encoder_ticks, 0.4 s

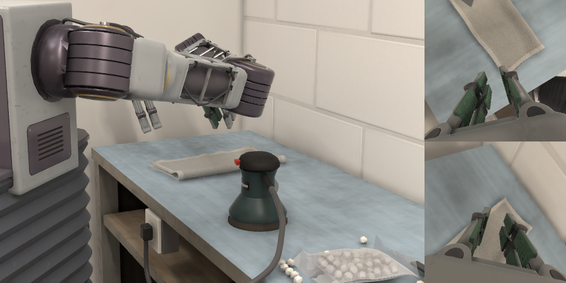R joints 74 29 -72 72 45 -76 47, 809 -206 119, 54 -15 -83, -11 -99 11, 31. L joints 85 14 -87 61 93 -73 -13, 709 -35 112, 9 -31 -95, -86 -50 8, 28. Torso joints 251. Camera -965 -812 518, 91 33 -24, 34 -94 0
2894,2382,1225,2868,2562,1187,2581,31,3019,2206,1063,2747,3111,1219,1897,28,251

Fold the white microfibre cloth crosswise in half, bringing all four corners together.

2911,2405,1208,2987,2693,1060,2329,36,3040,2255,1055,2776,3138,1207,1878,28,250
